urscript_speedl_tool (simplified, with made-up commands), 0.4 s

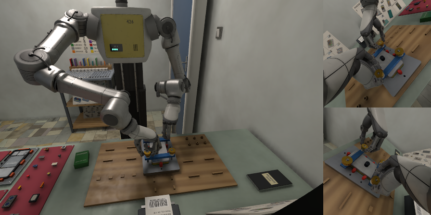R -57 463 508, -1 100 -1, 98 1 20, 25, tips 15 30 134, 26 71 136, 7 72 135, -11 43 70. L 31 460 634, -2 100 0, 17 0 99, 25, tips 15 -28 134, 26 -70 135, 7 -69 136, -11 -43 70. Base. Camera 544, 0 45 89, 100 -1 0

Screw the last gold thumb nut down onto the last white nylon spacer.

right: speedl(in_tool([0.002, 0.001, -0.002, -0.01, 0.00, -0.29]), a=5)
right: rq_move(239)
right: set_thumb([0.003, 0.044, -0.012])
right: set_index([-0.004, -0.012, -0.006])
right: set_middle([-0.002, -0.021, -0.006])
right: set_ring([0.000, 0.000, -0.006])
left: speedl(in_tool([0.000, 0.001, 0.000, 0.01, 0.00, -0.28]), a=5)
left: rq_move(237)
left: set_thumb([0.003, -0.040, -0.011])
left: set_index([-0.003, 0.012, -0.005])
left: set_middle([0.000, 0.014, -0.008])
left: set_ring([0.000, 0.000, -0.007])
set_base([0.000, 0.000, 0.000])
